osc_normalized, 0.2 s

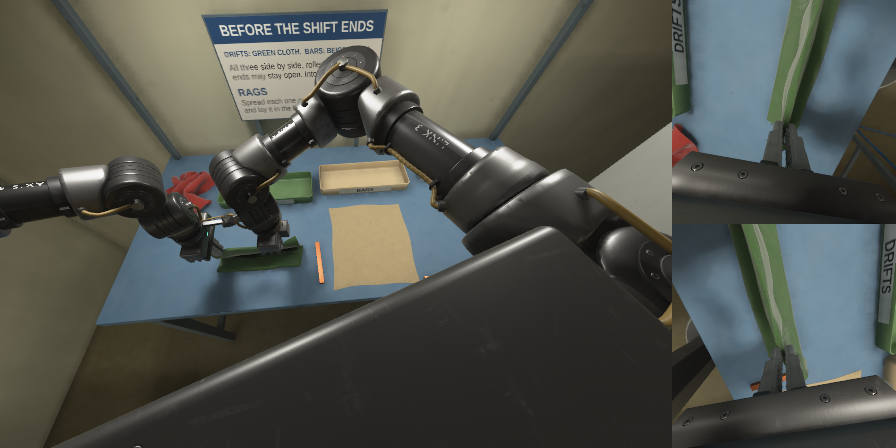R 450 8 101, 11 -4 -99, 95 -30 12, 7. L 498 170 101, 12 -4 -99, -95 29 -12, 7. Base. Head -23 57. Camera 115 -27 668, 50 -21 -84, -39 -92 0

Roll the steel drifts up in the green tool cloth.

[-0.124, 0.038, -0.047, -0.022, -0.060, 0.000, 0.89, -0.127, 0.039, -0.047, -0.026, -0.064, 0.001, 0.90, 0.000, 0.000, 0.000, 0.000, 0.000]
